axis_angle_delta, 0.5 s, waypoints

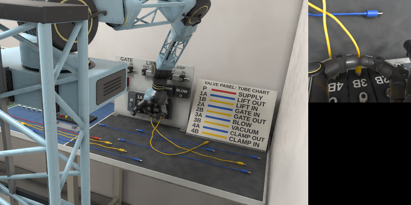R 863 64 919, 17 17 -97, 3 98 18, 0, tips 0 -12 159, 30 94 177, 0 7 161, -30 95 176. Camera -487 -442 1528, 88 33 -34, 37 -93 6

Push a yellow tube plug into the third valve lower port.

position: -0.1 0.0 0.0; rotation: -0.88 0.48 -0.07 0.2; gripper: 1.7; thumb: 0.0 -1.0 -0.1; index: 0.0 2.7 -1.7; middle: 0.0 1.3 -0.1; ring: 0.0 2.6 -1.7
